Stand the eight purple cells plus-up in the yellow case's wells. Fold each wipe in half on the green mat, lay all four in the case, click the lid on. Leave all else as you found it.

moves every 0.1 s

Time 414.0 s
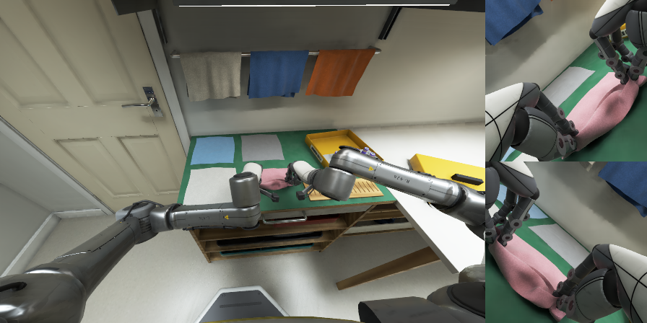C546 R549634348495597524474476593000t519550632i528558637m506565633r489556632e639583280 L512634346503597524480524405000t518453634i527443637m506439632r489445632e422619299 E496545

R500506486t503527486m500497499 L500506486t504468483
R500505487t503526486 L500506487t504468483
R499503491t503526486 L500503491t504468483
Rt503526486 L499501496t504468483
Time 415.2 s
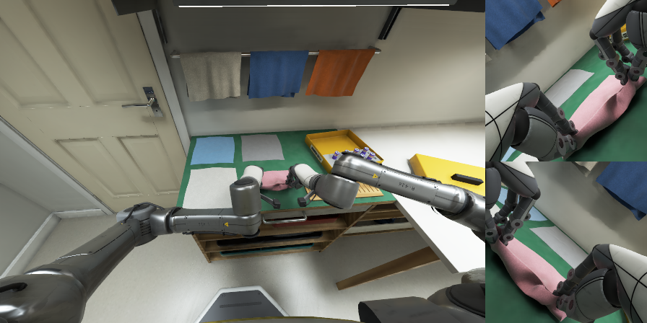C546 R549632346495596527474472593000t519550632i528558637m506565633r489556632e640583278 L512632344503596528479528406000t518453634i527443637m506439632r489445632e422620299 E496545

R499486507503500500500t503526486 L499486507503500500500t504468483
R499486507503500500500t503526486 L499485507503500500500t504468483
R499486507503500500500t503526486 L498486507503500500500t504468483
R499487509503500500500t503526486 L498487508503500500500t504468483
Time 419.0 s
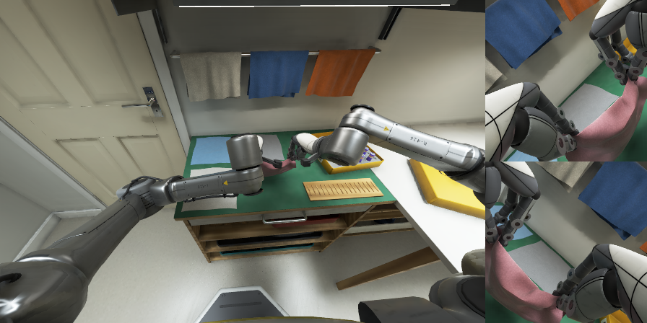C546 R548609357495598522474478594000t519550632i528558637m506564633r489556632e638568289 L512609355503598522479522405000t518453634i527443637m506439632r489445632e426605311 E496545

R501495475490500499500t503526486 L500495476490500500500t504468483
R500495477490499499500t503526486 L500495477491500500500t504468483
R500495481492500500500t503526486 L500495480493500500500t504468483
R500496486494500500500t503526486 L500497486495499500500t504468484
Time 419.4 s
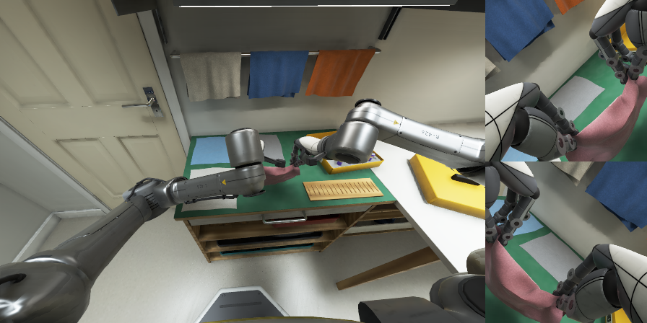C546 R549608348496599510474489596000t519551632i528558637m506564633r489556632e639564288 L512607346503599510479511403000t518453634i527443637m506439632r489445632e430607311 E496545

Rt503526486 L500498493497499500500t504468484
R499499497t503526486 Lt504468483
Rt503526486 Lt504468483
Rt503526486 Lt504468483
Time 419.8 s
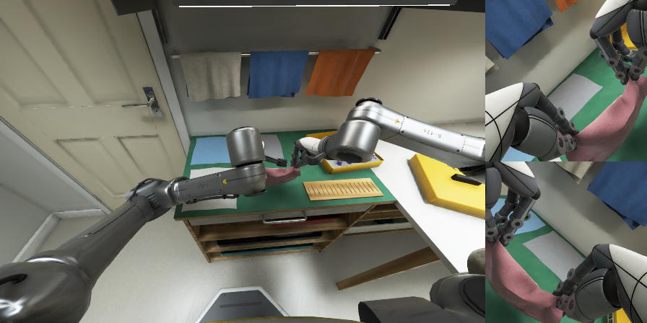C546 R549608347496600508473491596000t519551632i528558637m506564633r489556632e640563288 L512607345503600508480509402000t518453634i527442637m506439632r489445632e431607310 E496545

Rt503526486 Lt504468483
Rt503526486 Lt504468483
Rt503526486 Lt504468483
Rt503526486 Lt504468483
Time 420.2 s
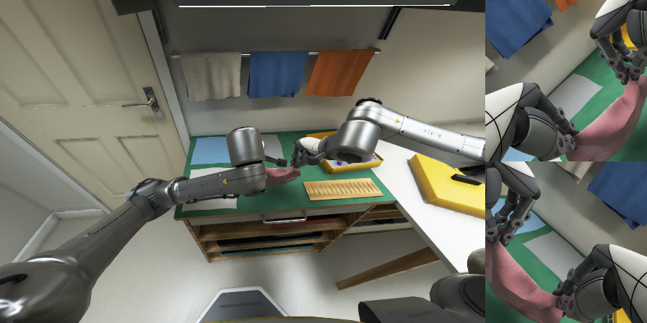C546 R549608347496600508473491596000t519551632i528558637m506564633r489556632e640563288 L512607345503600508480509402000t518453634i527442637m506439632r489445632e431607311 E496545

Rt503526486 Lt504468483
Rt503526486 Lt504468483
Rt503526486 Lt504468483
Rt503526486 Lt504468483
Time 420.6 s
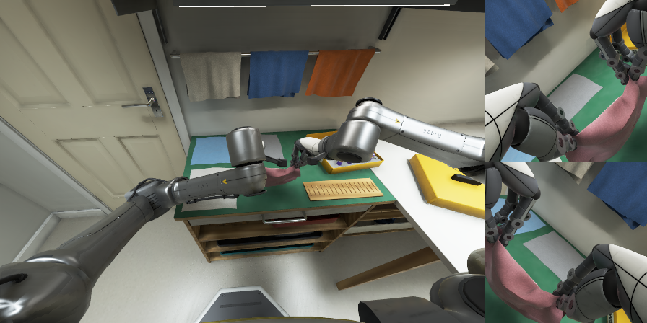C546 R549608347496600508473491596000t519551632i528558637m506564633r489556632e640563288 L512607345503600508480509402000t518453634i527442637m506439632r489445632e431607311 E496545

Rt503526486 Lt504468483
R499500499t503526486 L499500498t504468483
R499505498t503526486 L499505498t504468483
R499511498499500500500t503526486 L500511498499500500500t504468483
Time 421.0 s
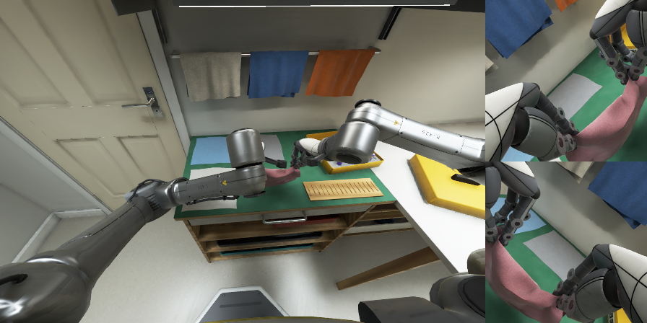C546 R549609347496600508473491596000t519551632i528558637m506564633r489556632e640564288 L512609345503600508480509402000t518453634i527442637m506439632r489445632e431607310 E496545

R499514497t503526486 L500514498t504468483e494505496
R499515498499500500500t503526486 L499515498499500499500t504468483
R499515500t503526486 L498515500499500499500t504468483
R499514504499500499500t503526486 L499514503t504468483
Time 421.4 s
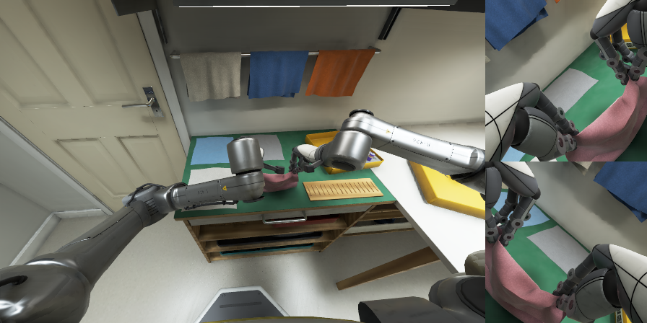C546 R549616347496600506473493596000t519551632i528558637m506564633r489556632e639567287 L512616345504600507480507402000t518453634i527442637m506439632r489445632e429610308 E496545

R499510509499500499500t503526486 L499510508499500500500t504468483
R498506513499500500500t503526486e494511506 L498507513498500500500t504468483
R498505514499500500500t503526486 L498505515t504468483
R498505514499500500500t503526486 L498505514t504468483
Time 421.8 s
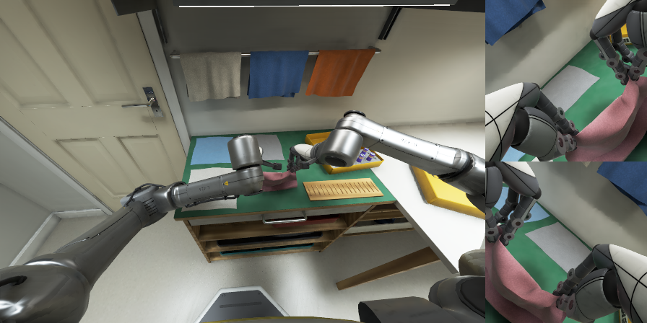C546 R549619352496600504473495596000t519551632i528558637m506564633r489556632e637571289 L512619350503600504480505402000t518453634i527442637m506439632r489445632e428610308 E496545

R498506514499500500500t503526486 L498507513499500499500t504468483
R498508513499500500500t503526486 L498508513t504468483
R498510512t503526486 L498510512t504468483
R498510511500500500500t503526486 L498510511500500500500t504468483
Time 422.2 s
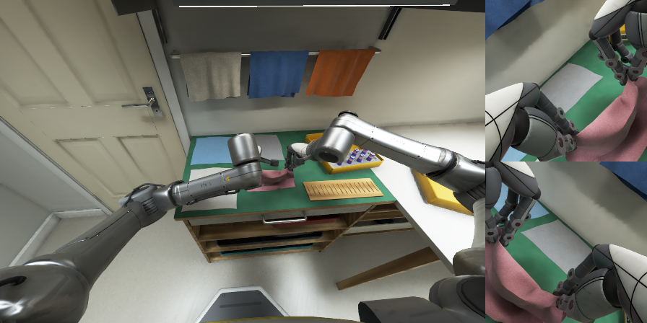C546 R548623358496600502473497596000t519551632i528558637m506564633r489556632e635573292 L512623356504600503480504402000t518453634i527442637m506439632r489445632e427610307 E496545

R499510511499500500500t503526486 L498510511499500500500t504468483
R499510511t503526486 L498509512t504468483
R498510511t503526486 L498510512t504468483
R498510511500500500500t503526486 L498511511t504468483
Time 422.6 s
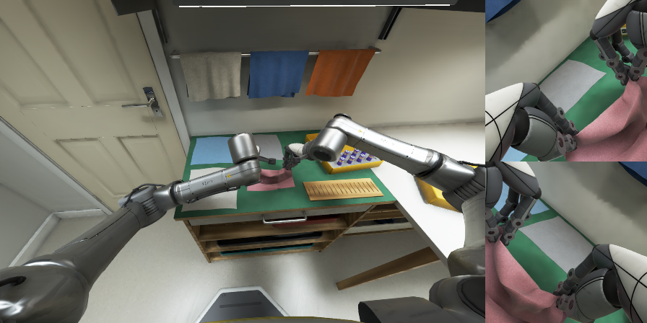C546 R548628363496600501473498596000t519551632i528559637m506564633r489556632e633576294 L511628361504600502480502402000t518453634i527442637m506439632r489445632e426610307 E496545

R499509512t503526486 L499510511499500499500t504468483
R499510511499500500500t503526486 L499510511t504468483e499497502
R498510511t503526486 L498510511499500500500t504468483
R498510512t503526486 L498510512t504468483
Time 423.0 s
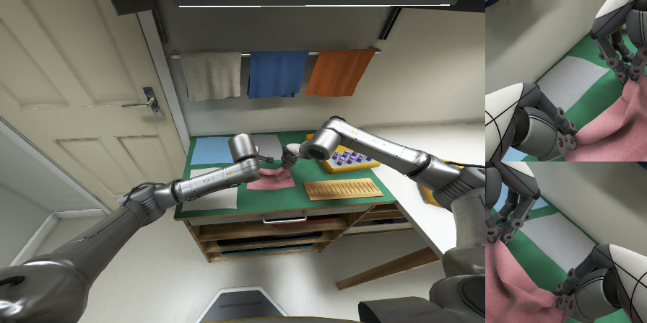C546 R547633368496600499473499596000t519551632i528559637m506564633r489556632e630579296 L511632366504600500480500402000t518453634i527442637m506439632r489445632e426610308 E496545

R498508512500500499500t503526486 L498509512t504468483
R499507512t503526486 L499508512t504468483
R498506512500500500500t503526486 L498506512t504468483
R498505510t503526486 L498504510t504468483
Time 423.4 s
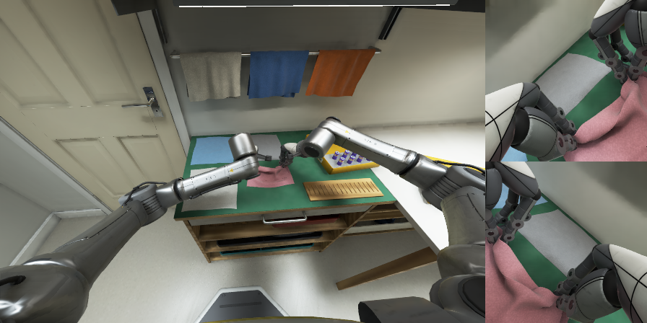C546 R547636374496600499473500596000t519551632i528559637m506564633r489556632e627581299 L511636372504600500480500402000t518453634i527442637m506439632r489445632e427609308 E496545

R499503506t503526486 L498502506t504468483
Rt503526486 Lt504468483
Rt503526486 Lt504468483
Rt503526486 Lt504468483
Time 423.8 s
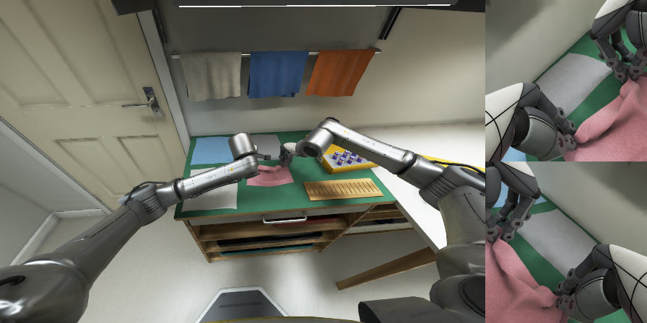C546 R547637375496600499473500596000t519551632i528559637m506564633r489556632e626582299 L511636373504600500480501402000t518453634i527442637m506439632r489445632e427609308 E496545

Rt503526486 Lt504468483
R499500498t503526486 L500501498t504468483
R500501496t503526486 L500502496t504468483
R500502495t503526486 L500503495t504468483
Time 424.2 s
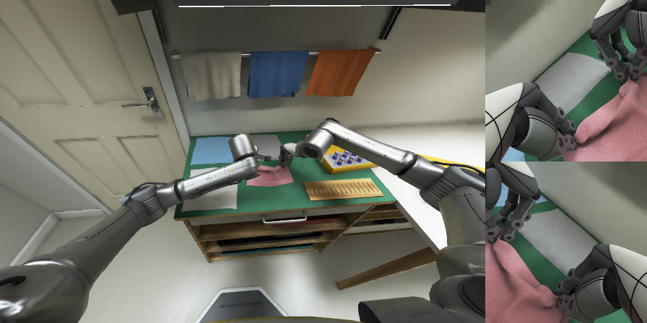C546 R547637374496600499473500596000t519551632i528559637m506564633r489556632e627582299 L511637372504600500480501402000t518453634i527442637m506439632r489445632e427610308 E496545

R500502496t503526486 L499502496t504468483
R499502496t503526486 L499503496t504468483
R499501496t503526486 L499503496t504468483
Rt503526486 Lt504468483
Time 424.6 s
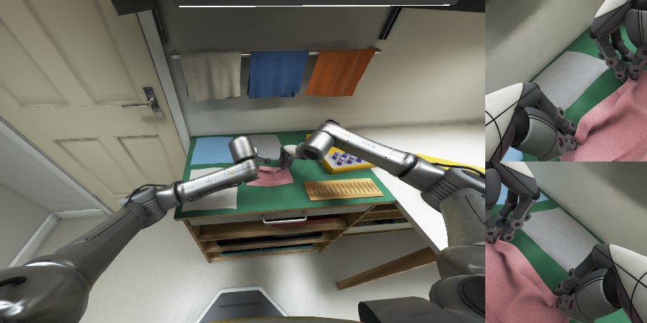C546 R547638373496600499473500596000t519551632i528559637m506564633r489556632e627582298 L511638371504600500480501402000t518453634i527442637m506439632r489445632e426611307 E496545

Rt503526486 Lt504468483
Rt503526486 Lt504468483
Rt503526486 Lt504468483
Rt503525487 Lt504469484m500501500
R499499498t501516492i493482492m500498500r500502500 L499500498t502479490i494517493m501501501r500498500
R499499497t499500499i497497499m500497502r500504500 L499500496t500495497i497506497m501501503r500496500
R500500496t498488502i498503498m500500502r500508500 L499500496t498509500i499495499m500497503r500492500
R500500496i500501498m500498502r500504500 L499500496t499507501i500499498m500501502r500497500
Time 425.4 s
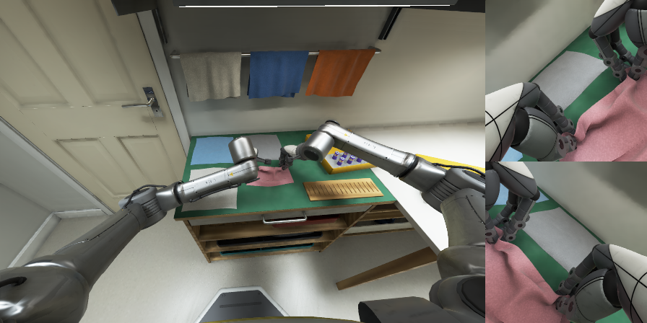C546 R547638372496600499473500596000t518547633i525561637m506563635r489560631e627582298 L511639370504600500480501402000t518454633i525440636m506439635r489441631e426611306 E496545

R500500496t498487502i500506498m500501501r500505500 L500500496t498510501i500495499m500498501r500495500
R499499496t499495501i500503500m500500501r500502500 L500499496t499506501i500497500r500498500
R499500495t499496500i500504500m500503500r500505500 L500500495t499508500i500495500m500495500r500494500
R499500495t500499500i500501500r500502500 Lt499505500i500499500m500497500r500498500
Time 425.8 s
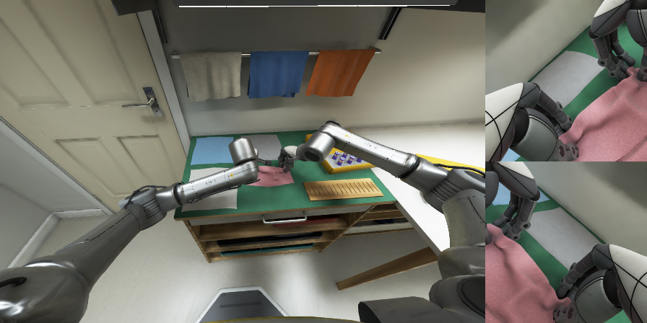C546 R547638371496600499473500596012t516536634i525565635m506565636r489565631e628582297 L511638369504600500480501402011t516463634i525436635m506436635r489436632e426612306 E496545

R500500496t499496500i500504500m501506499r500505500 L499500496t499508500i500496500m500494500r500495500
R499500496t500498500i500501500m501502499r500501500 L499499496i500498500r500498500
R499500496t499495500i500504500m501505500r500504500 L499499496t499509500i500495500m500492500r500495500
R499499496t499496500i500502500m500501500r500502500 L500500496t499506500i500497500m500495500r500497500
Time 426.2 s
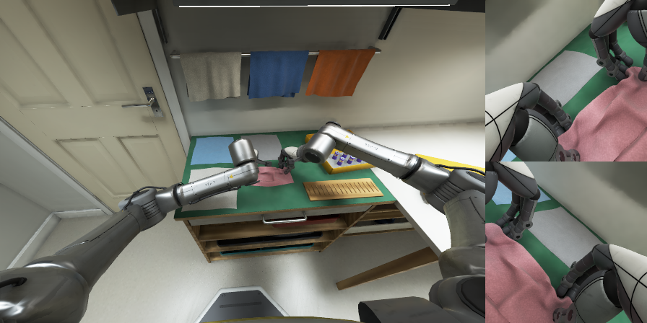C546 R547638370496600499473500596018t516534634i525568635m507570635r489569631e629582297 L511638368504600500480501402023t515471634i525432635m506430635r489431632e426612306 E496545

R500499496t499492500i500505500m499503500r500505500 L500500496t499507500i500494500m500496500r500494500
R500499496t499494500i500502500m499501500r500502500 L500499496i500496500r500496500
R499499496t499492500i500505500m500504500r500505500 L499499496t499509500i500494500m500496500r500494500
R499499496i500502500m500502500r500502500 L499499496m500497500
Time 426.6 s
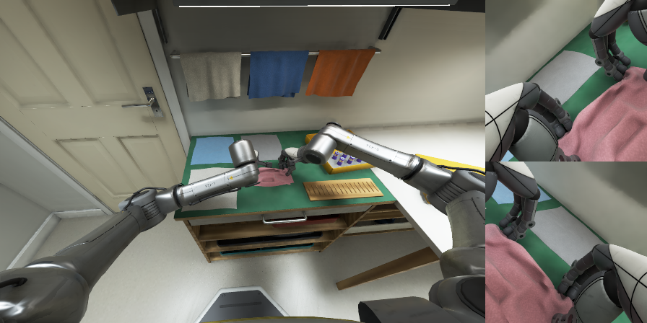C546 R548638368496600499473500596030t515527634i525573635m506573635r489573631e629582296 L511639366504600500480501402036t514477634i525426635m506425635r488425632e426613305 E496545

R499499496t499492500i500505500m500505500r500505500 L499499496t499508500i500494500m500495500r500494500
R499499496t499495500i500503500m500503500r500503500 Lt499505500i500497500r500497500
R499499497t499493500i500505500m500505500r500505500 L500499496t500501500i500495500m500495500r500495500
R500499497t499492500i500506500m500506500r500506500 Lt500498500
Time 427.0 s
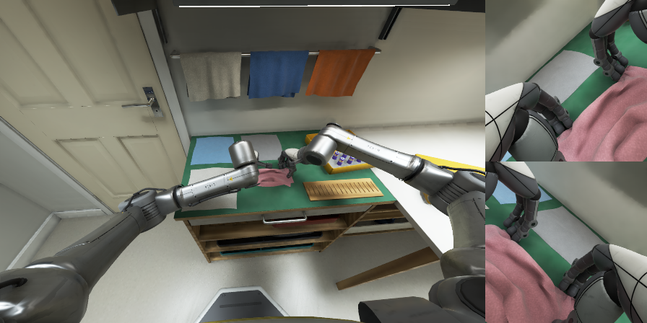C546 R547638367496600499473500596042t514520634i525578635m506578635r489578632e629582296 L511639365504600500480501402048t513484634i525420635m506419635r488419632e426613305 E496545

L499499497
Lt500498501
R499499499t500499500
Rt500502500i500499500r500499500
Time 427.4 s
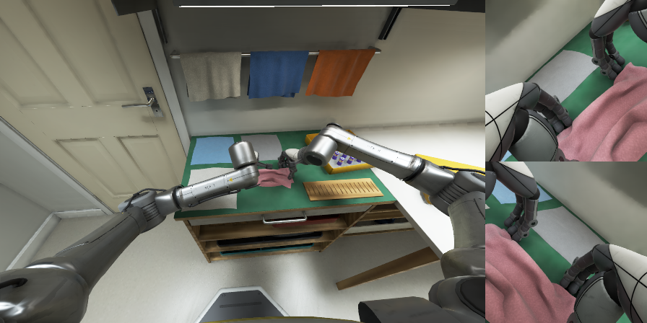C546 R548638367496600499473500596052t513514634i525582635m506583635r489583632e630582295 L511638365504600500480501402048t513482634i525417635m507417635r488417632e426613305 E496545

Rt501510500i500496500m500498500r500495500 Lt500499500
Rt500503500i500501500m500500501r500500499
R501499501t500504500i500498500m500499500r500500499 L499500500
R502499503t500508499i499494499m500496499r500498500 L499500501
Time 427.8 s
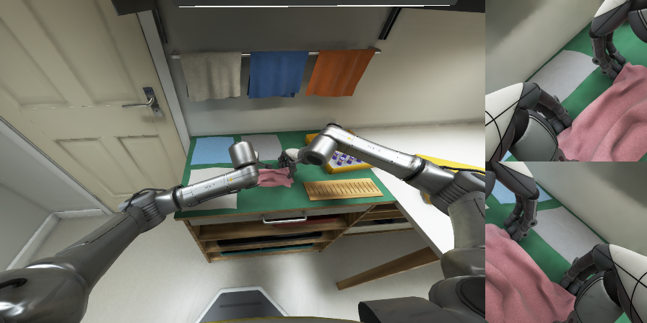C546 R548638367496600499473500596045t514520634i525580635m506582635r489582631e630582296 L511638365504600500480501402048t513482634i525417635m507417635r488417632e426613305 E496545

R503499504t501510499r500493501 L499500502
R503499504t500506500 L499500502t500499499
R503499504t500501500m500498500r500494500 L499500502
R503499504t499499500r500496500 Lt500498499
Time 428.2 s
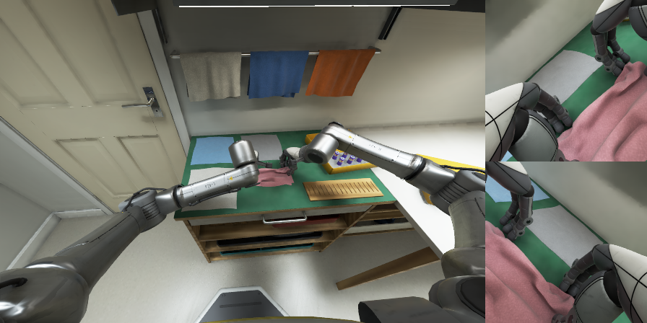C546 R549638369496600499473500596033t515527633i524575634m506577634r489573632e630581296 L511639366504600500480500402048t513481634i525417635m507417635r488417632e426613305 E496545

R503499504t499498500i501499501m500498501r500497500 L499499501
R503499504i501500501 L499499501t500499500
R503499504r500499500 L499499502
R503499503i500499500m500499500r500498500 Lt500501501
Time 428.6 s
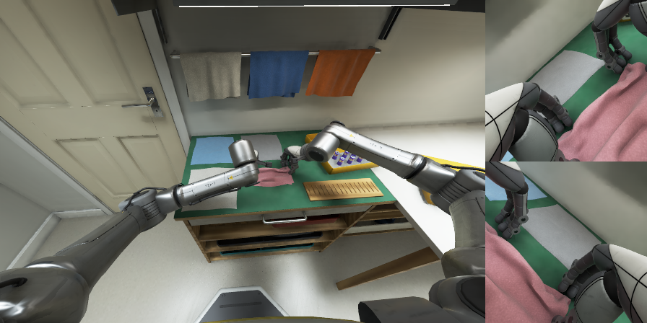C546 R551638371496600499473500596034t514525634i525574635m506576635r489571632e630581296 L511639367504600500480501402047t514480633i525417635m507418635r488417632e426613305 E496545

Rt500498501i500504500m500502500r500507500
R500499500t499494501i500507500m500506500r500511500
Rt499492500i500508500m500507500r500511500
Rt499492500
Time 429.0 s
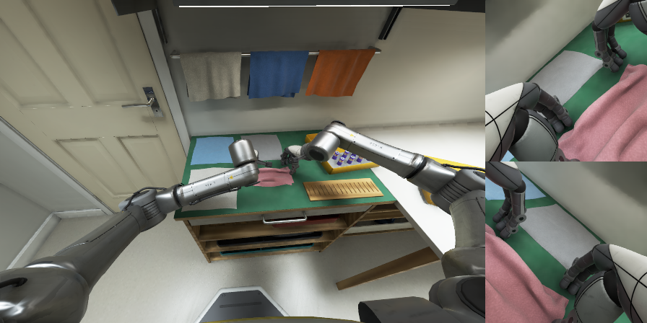C546 R551638372496600499473500596046t513519634i525582635m506582635r489582632e630581296 L511638367504600500480501402047t513480634i525417635m507418635r488417632e426613305 E496545

Rt499494500
hold
Rt500499500 Lt500501500
Rt500503500
R499497499 L499497499
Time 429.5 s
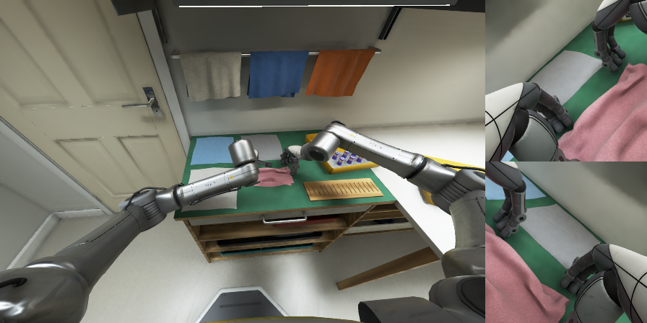C546 R551638372496600499473500596050t513517634i525583635m506583635r489583632e630581296 L511638367504600500480501402047t513481634i525417635m507418635r488417632e426613305 E496545

R499492499 L499492499
R499487499 L499487499
R499485499t500501500 L499484500e500491507
R498485502500501500500 L499484504500499500500
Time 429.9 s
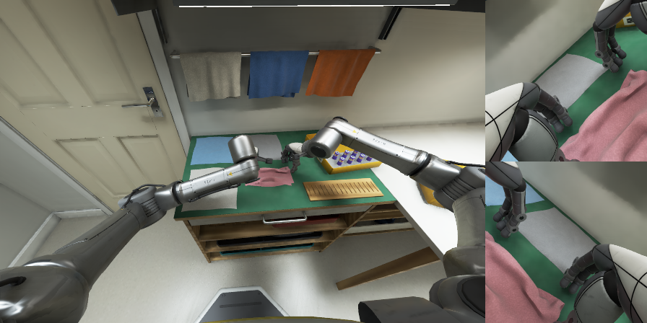C546 R551634372496600499473500596048t513518634i525583635m506583635r489583632e630579296 L511634367504600500480501402047t513481634i525417635m507418635r488417632e426611307 E496545

R497484508500503500500 L497485510500496499500
R494486517500507500500t500499500i500501500m500501500r500501500e487504514 L494488520499491499500t500501500i500499500m500499500r500499500
R490490528500511501500e479507521 L491490532500487499500
R488493536500513501500t500498500i500502500m500502500r500502500e473507526 L490492539500485499500t500502500i500498500m500498500r500498500
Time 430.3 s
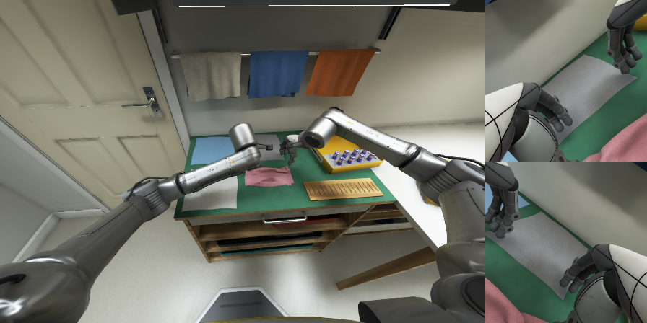C546 R549629381495600499485500599049t513518634i525584635m506584635r489584632e626579301 L508629378505600500494500400049t513482634i525417635m507417635r488416632e429607310 E496545

R487495537500513501500i500501500m500501500 L489494540500485498500
R489497533500510501500 L491496536501487499500
R493500528501506500500 L494499531502492500500
R497502522 L497502524
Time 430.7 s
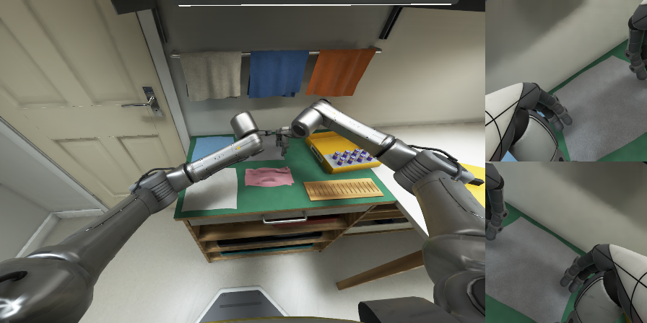C546 R545629394494600499497501600051t513517634i525584635m506585635r489585632e616580310 L506628392506600500509500400051t513483634i525415635m507415635r488415632e435602314 E496545

R498503516501501500500 L497502517501499500500
R498501510 L498502510
L499500504
R500499500
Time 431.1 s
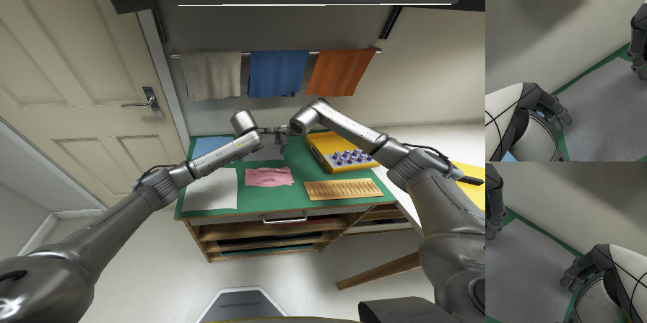C546 R545630398494600499497500600051t513517634i525584635m506585635r489585632e613580312 L505629396506600500509500400051t513483634i525415635m507415635r488415632e437600315 E496545

hold
hold
hold
R499504500 L499505500
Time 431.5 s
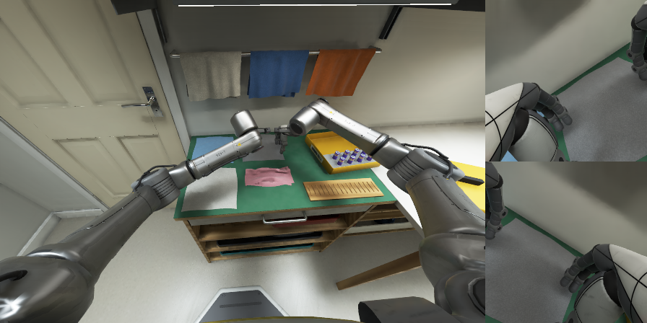C546 R545630398494600500497500600051t513517634i525584635m506585635r489585632e613580312 L505629396506600501509500400051t513483634i525415635m507415635r488415632e437600315 E496545

R499510500 L500511500
R499515501 L500515501e501503498
R500515501 L500516501e501503498
R499512501 L499513500e501503498
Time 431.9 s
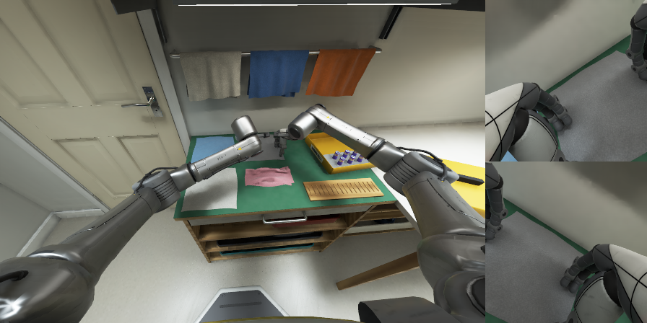C546 R545636399494600499497500600051t513517634i525584635m506585635r489585632e612583312 L506636397506600501509500400051t513483634i525415635m507415635r488415632e437601314 E496545

R499507499 L500509499
R499505499 L499506499
R500504499 L499505499
R499503499 L499503499
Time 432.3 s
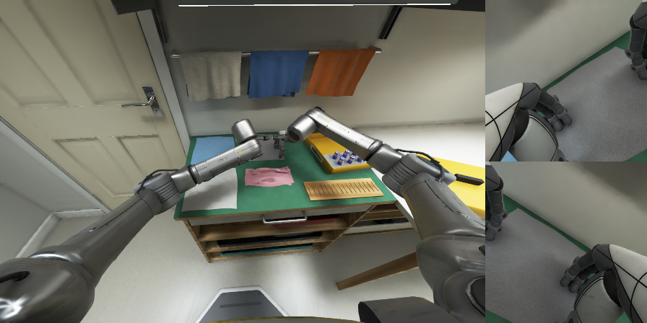C546 R545638399494600500497500600051t513517634i525584635m506584635r489585632e611584312 L506638397506600501509501400051t513483634i525415635m507416635r488415632e438603314 E496545

hold
hold
Rt500502500i500498500m500499500r500498500 Lt500498500i500502500m500501501r500502500
Rt501506500i500495500m500496500r500495500 Lt501495500i500505500m500504501r500505500
R500502499r500495500 Lr500505500
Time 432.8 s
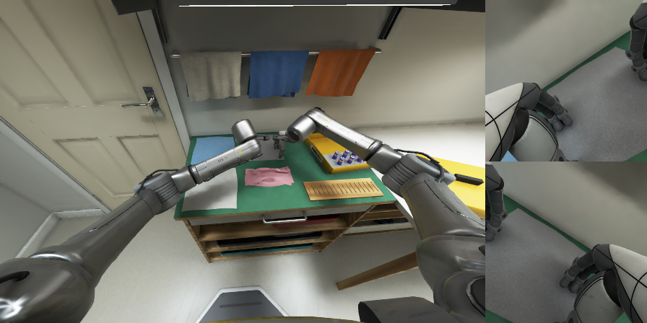C546 R545638400494600500497500600048t513519634i525581635m506584635r489582632e611584312 L506638398506600501509501400047t513481634i525419635m507416635r488418632e438603314 E496545

Ri500495500r500494500 Lt501495500i500505500m500505500r500505500
Rt501505500i500495500m500495500r500494500 Lt501496500i500505500m500505500r500506500
Rt501505500i500495500r500494500 Lt501496500i500505500m500505500r500506500
Rt501506500i500495500r500494500 Lt501496500i500505500r500506500
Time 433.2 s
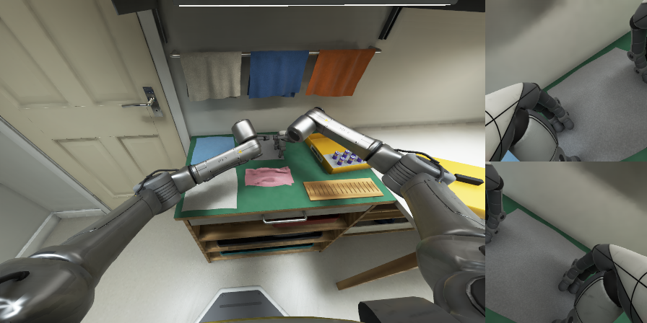C546 R545638400494600500497500600042t514520635i525575635m506583635r489574632e611584312 L506638398506600502509501400039t514476634i525425635m507417636r488425632e438603314 E496545

Rt501506500i500495500m500501500r500494500 Lt501496500i500505500m500506500r500506500
Rt501507499i500495500m500501500r500494500 Lt501496500i500505500r500506500
Rt500503499i500495500r500494500 Lt501496500i500505500r500506500
Ri500495500r500494500 Lt501496500i500505500m500506499r500506500
